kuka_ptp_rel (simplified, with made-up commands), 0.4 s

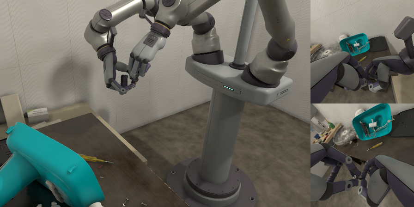R joints -11 68 38 31 70 11, 617 37 894, -58 68 -44, 79 37 -48, 0, tips 17 42 112, 24 57 114, 5 32 79, -11 27 70. L joints -25 40 100 -71 34 107, 625 35 941, 5 -26 -96, -91 -41 6, 3, tips 17 -41 137, 23 -60 138, 6 -61 138, -11 -31 88. Camera 1171 747 1340, -58 -65 -49, -76 65 5

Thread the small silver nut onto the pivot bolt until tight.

L: PTP_REL {A1 12.08, A2 -3.03, A3 4.73, A4 -30.10, A5 -30.56, A6 -10.63}
L: GRIP(0.0)
L: SET_thumb({thumb_x 1.3, thumb_y -9.3, thumb_z -2.8})
L: SET_index({index_x -0.1, index_y -1.0, index_z 0.1})
L: SET_middle({middle_x 0.0, middle_y 2.3, middle_z -1.1})
L: SET_ring({ring_x 0.0, ring_y 2.0, ring_z -5.2})
